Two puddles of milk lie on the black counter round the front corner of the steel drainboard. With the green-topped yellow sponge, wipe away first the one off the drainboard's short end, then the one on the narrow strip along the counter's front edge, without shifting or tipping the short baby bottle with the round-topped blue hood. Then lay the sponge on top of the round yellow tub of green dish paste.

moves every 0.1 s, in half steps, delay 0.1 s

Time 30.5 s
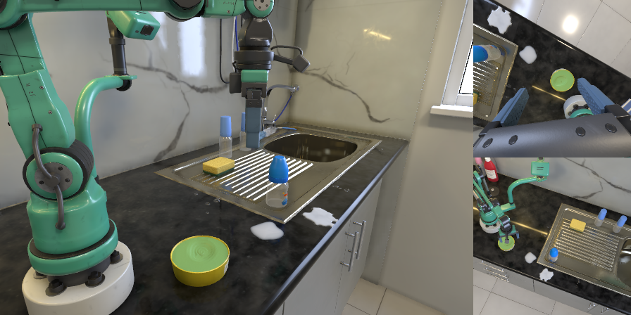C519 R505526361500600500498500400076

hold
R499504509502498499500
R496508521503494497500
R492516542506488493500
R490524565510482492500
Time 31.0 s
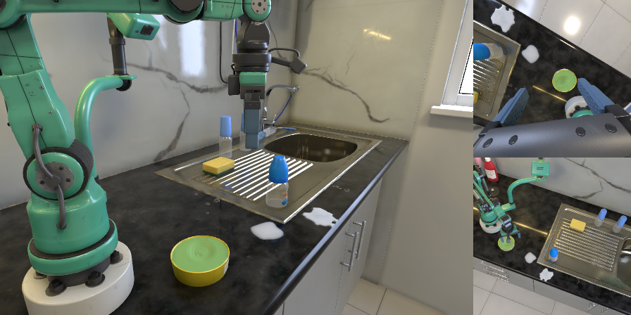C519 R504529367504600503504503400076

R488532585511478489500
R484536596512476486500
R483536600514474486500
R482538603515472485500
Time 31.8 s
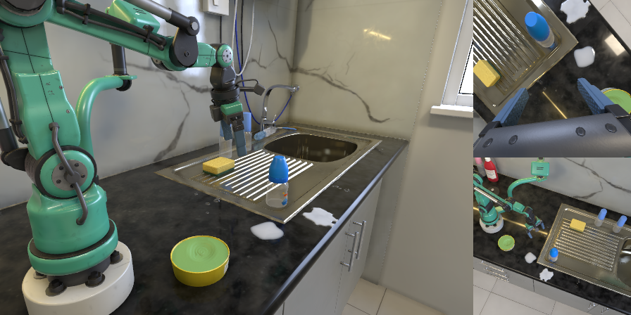C519 R497543405519595523539514409076

R483538600512474482500
R484536602512474482500
R483536600509476481500
R482536603509476481500
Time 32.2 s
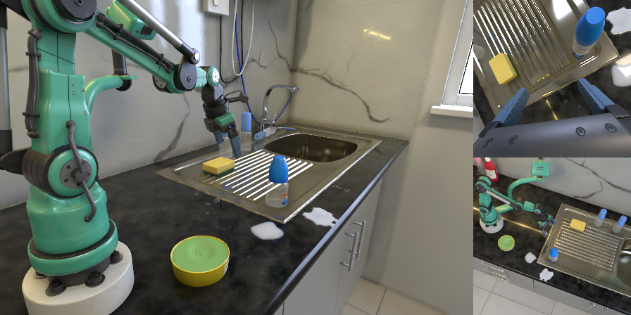C519 R493552429527590535559513420076

R484536602511476480500
R483536600510476478500
R483536600509476479500
R482536601509476479500
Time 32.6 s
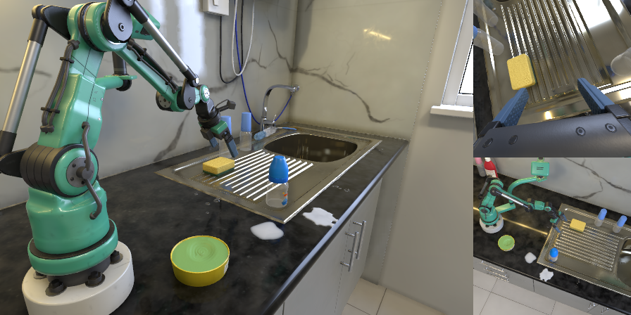C519 R490558448532583545572509431076

R483534594509478479500
R484530587509480479500
R489522567506486484500
R493516546504490490500
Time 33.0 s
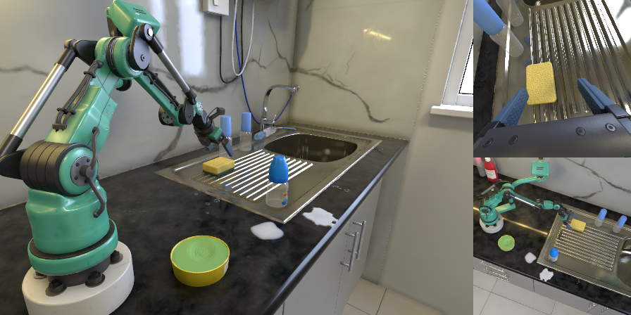C519 R487565465537576554581502442076

R496510526502494495500
R499502509501498497500
R501500502
R500500500
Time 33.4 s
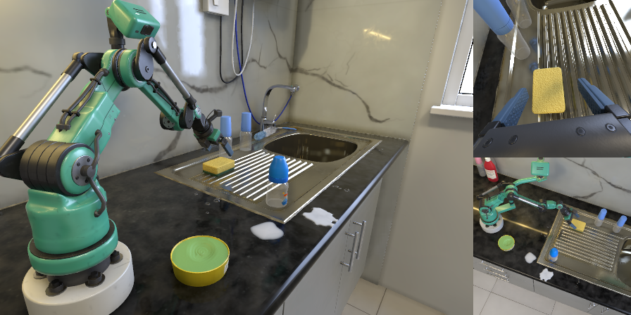C519 R487566468537574555583500444076

hold
R500504504
R504512514
R507526523
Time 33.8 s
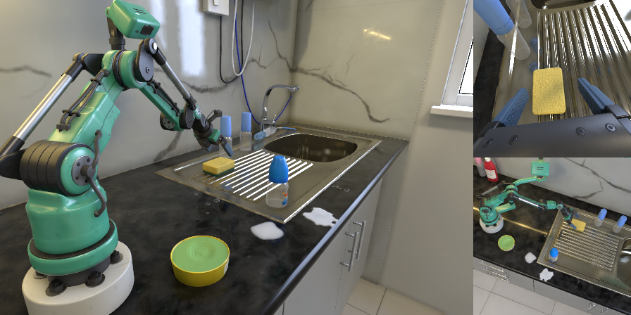C519 R487567470537574555583500444076

R509538531
R507546527
R504544516500500500496
R502540506
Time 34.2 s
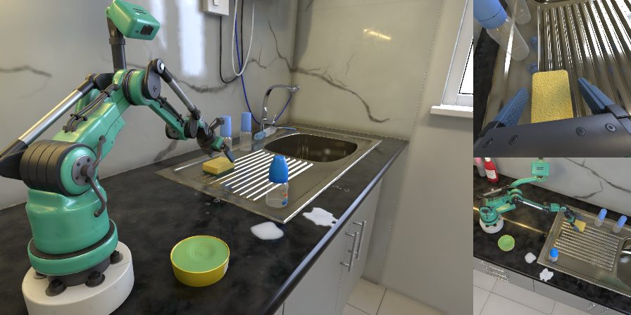C519 R489575475537574555583500444076

R501532502
R500520500500500500496
R500510500
R500502500500500500496
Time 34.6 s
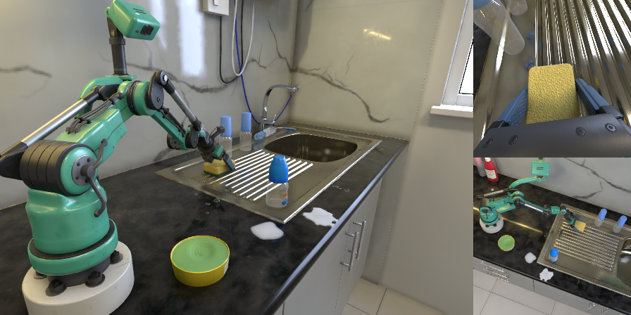C519 R489580475537574555583500444068

hold
R500500500500500500496
hold
R500500500500500500496
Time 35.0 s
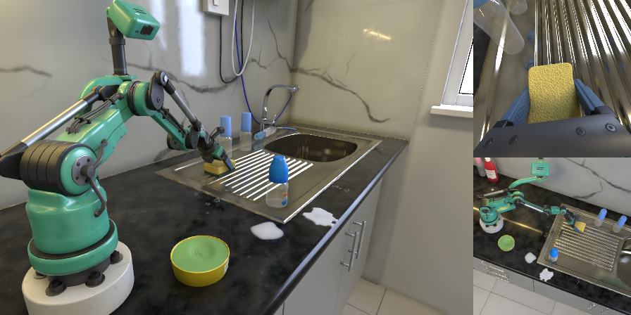C519 R489580475537574555583500444059

hold
R500500500500500500496
hold
R500490500500500500497
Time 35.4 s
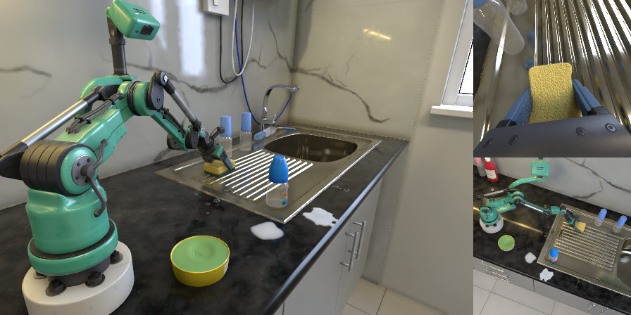C519 R489580475537574555583500444056

R500474500
R502458488500506500497
R505452470500512500500
R509462444500520500497
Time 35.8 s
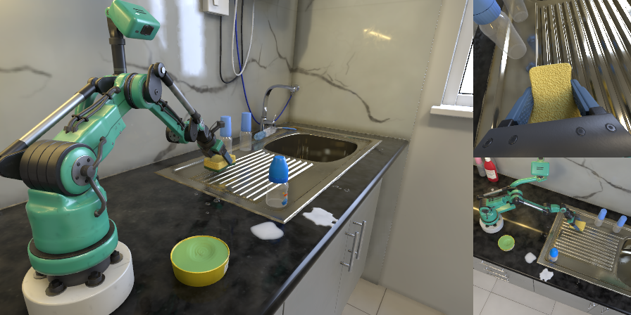C519 R489572471540574553580500440052

R514482418500530500500
R516498402500536500497
R517504395500538500500
R517506391500540500497
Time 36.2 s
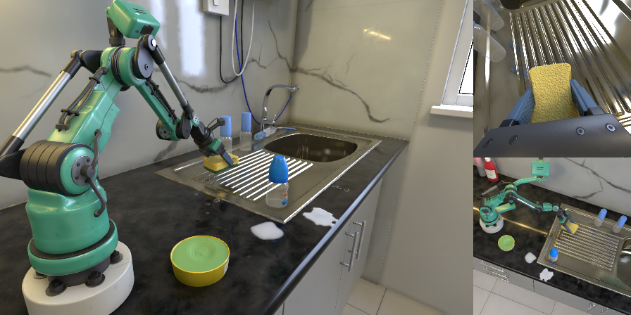C519 R492571454551574544565500424051

R517504391498540501500
R517504391498540501497
R517504391497540499500
R518506393499542498497
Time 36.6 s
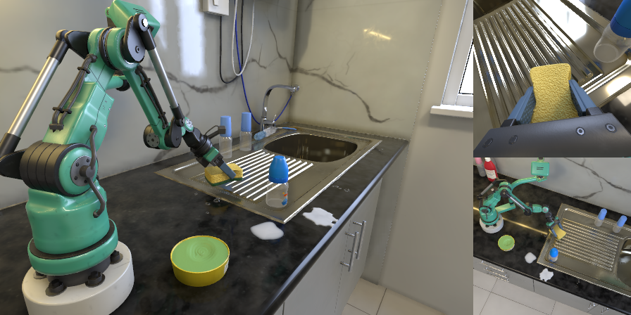C519 R496571428562574525538500407048

R521504394500542500500
R525504394500540500497
R527504393498540501500
R530504396498540501497
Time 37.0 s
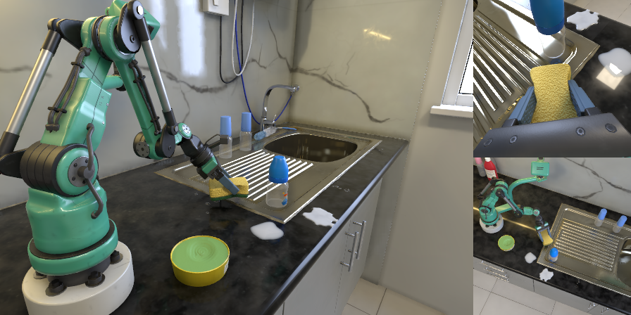C519 R500572409566574509514500401047

R536504398500540500500
R542504404500540500497
R551504405498540501500
R562504411498540501497
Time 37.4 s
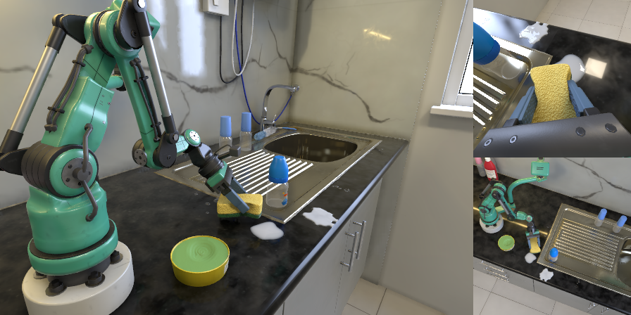C519 R508573389566575490485500401045

R574504419499540498500
R582502427499538498497
R579502434500534500500
R563502450500526500497
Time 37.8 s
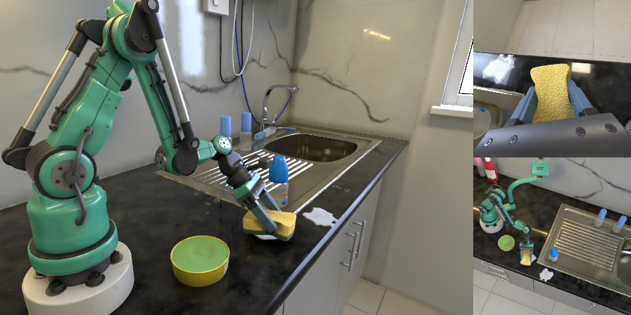C519 R526574372560575472457500410043

R544502466500518500500
R525500481499510498497
R510500494
R502500499500500500497
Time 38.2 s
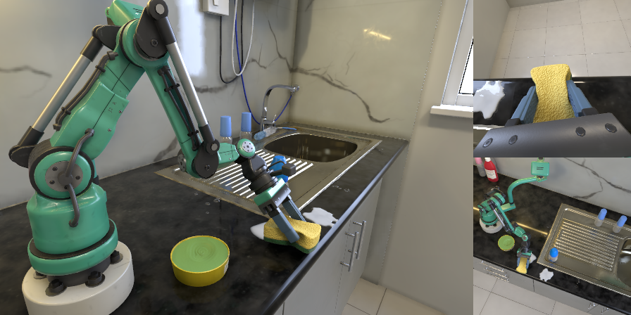C519 R530574368559574468451500413042

hold
hold
R497510503
R492524508
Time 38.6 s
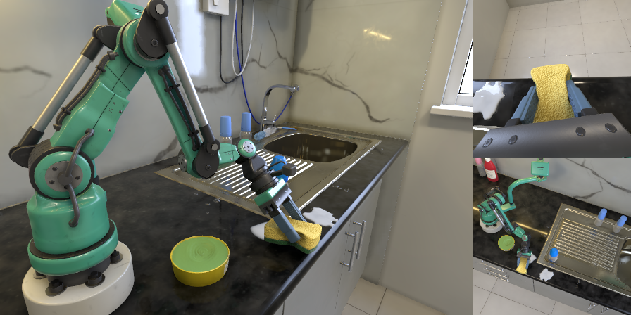C519 R530575369559574468452500412041

R484528513500502500500
R473524522500506500500
R460516530500506500500
R451508538500506500500
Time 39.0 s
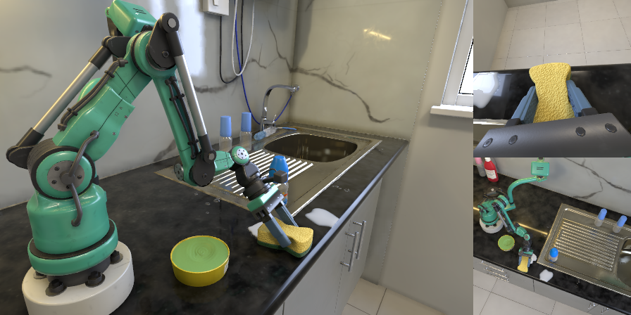C519 R525579372558574466449500414042

R445504540501506502500
R446504542501508502500
R450504541
R455504543501504502500
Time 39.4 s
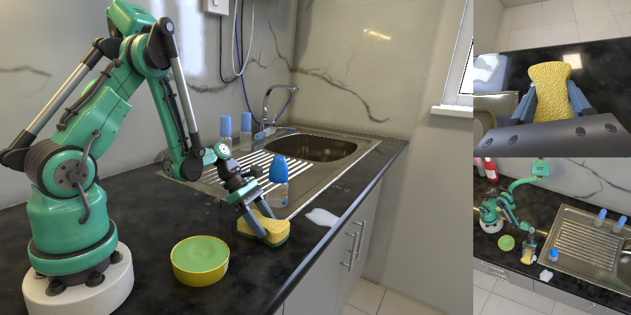C519 R514579381557574463446500416042

R477502544501500502500
R507502549501494502500
R532502534501488502500
R545502509500488500500
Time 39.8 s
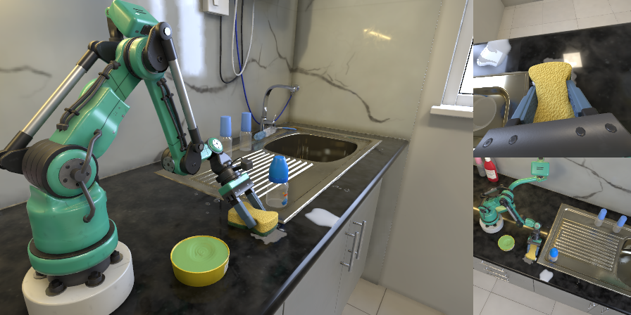C519 R514579389557574465448499414042

R551502483502492499500
R555502466502494499500
R555502460500494500500
R557502459500492500500
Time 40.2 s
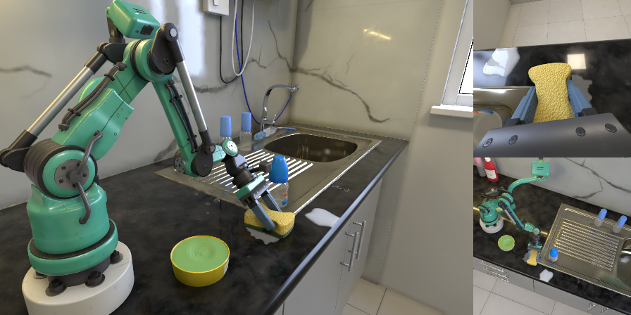C519 R524579384559574468453500412042

R553496461500494500500
R548488465500494500500
R536478472
R525470481500496500500
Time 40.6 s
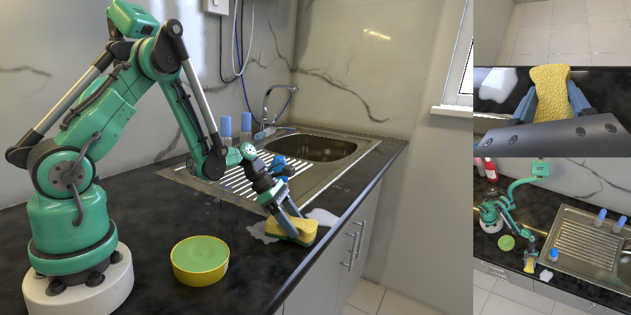C519 R533577377560575471456500410042

R513474490
hold
hold
R500500500499498498500
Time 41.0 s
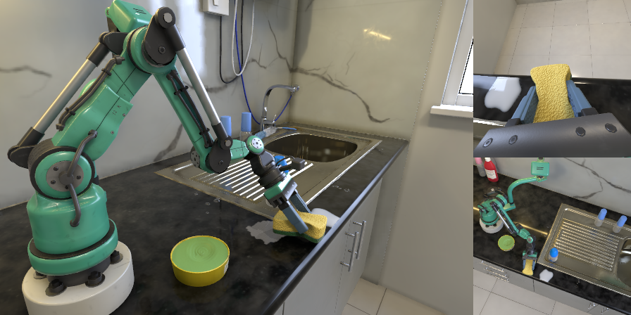C519 R535574376560575471457500410041

R505500507499490498500
R510500513500480500500
R515500520500470500500
R517500525500464500500
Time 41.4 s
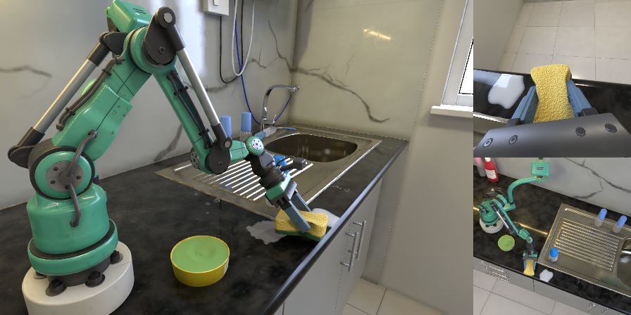C519 R537574378564574479469500405041

R520500526500462500500
R520500526500462500500
R518500527500462500500
R515498526500462500500
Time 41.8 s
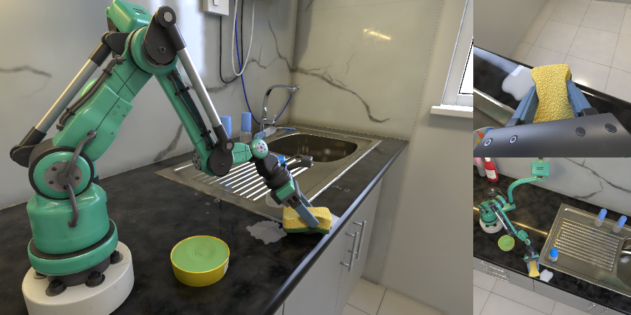C519 R541574384567574497496500400041

R513498521500468500500
R511500517502474499500
hold
R502500504500494500500
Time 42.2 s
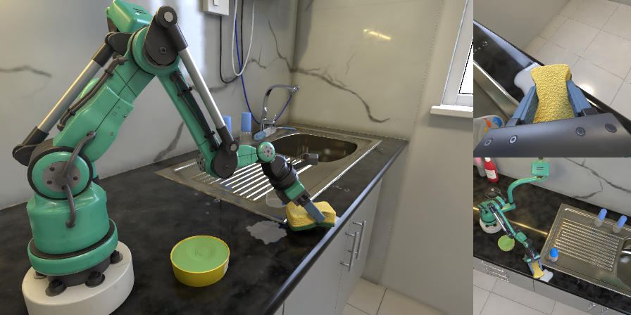C519 R543574387566574510514500401041

hold
hold
R503514503
R508528510500498500500
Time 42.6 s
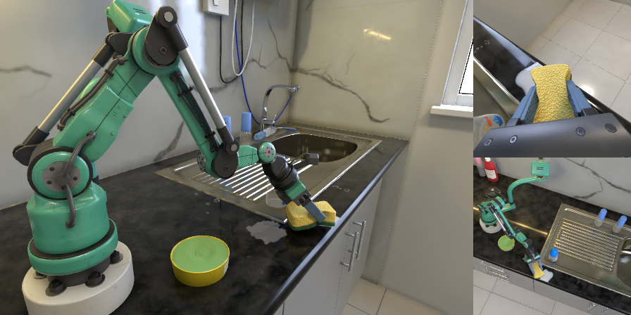C519 R544576388566574510515500401041

R516530522500494500500
R521522530500492500500
R530512540500488500500
R538506549500486500500
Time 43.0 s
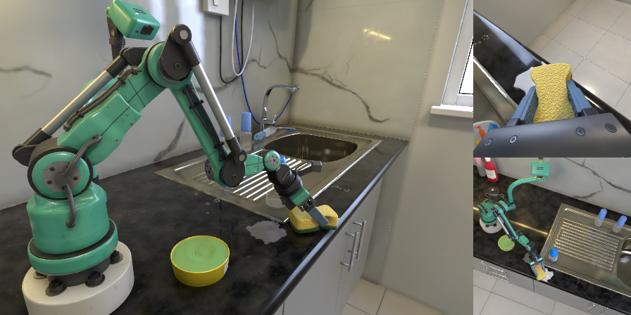C519 R548579394566574515522500402042

R540504555500484500500
R541504557501484502500
R539502553501484502500
R539502553502484499500
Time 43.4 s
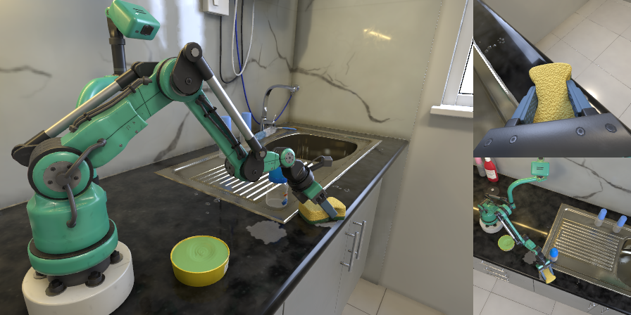C519 R556579404563575520531500405042

R540502548502486499500
R537502537500488500500
R525502509
R509502481502500499500
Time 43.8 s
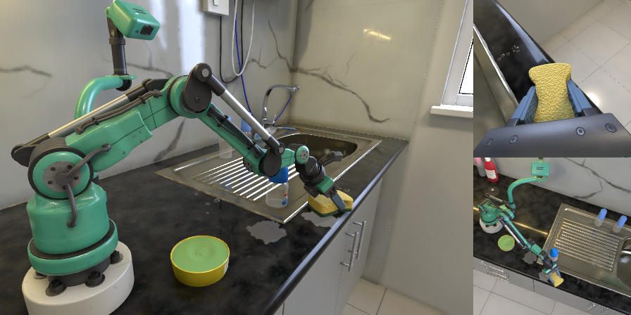C519 R562579410561575526539500408042

R488502462502508499500
R471502451500512500500
R462502446498514501500
R460502445498516501500
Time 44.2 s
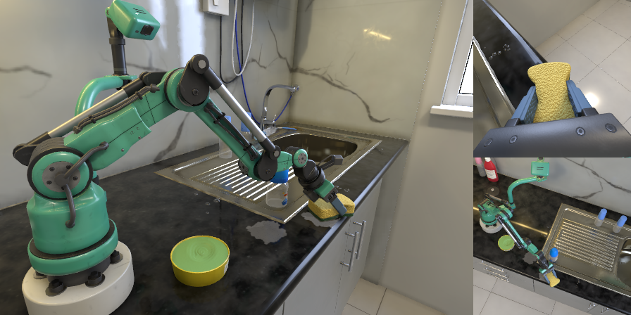C519 R557579401564574521531500405042

R459502443498516501500
R458502446500516500500
R458502446501516502500
R461500447499516503500
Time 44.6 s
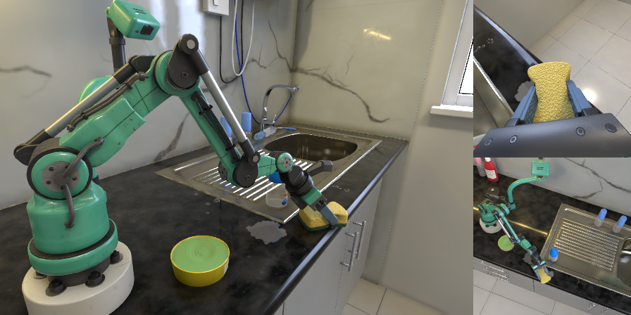C519 R549579390566574514521501402042

R466486456498512501500
R469472463498512501500
R466468466501520502500
R460474467499528503500
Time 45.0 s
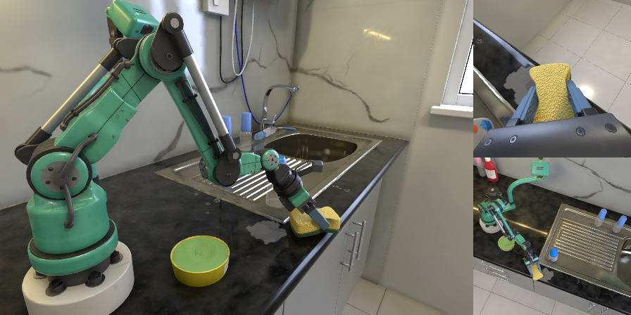C519 R543575383566574508512500401041

R451480466499534503500
R449486467500536504500
R447488468502538504500
R451490471502534504500
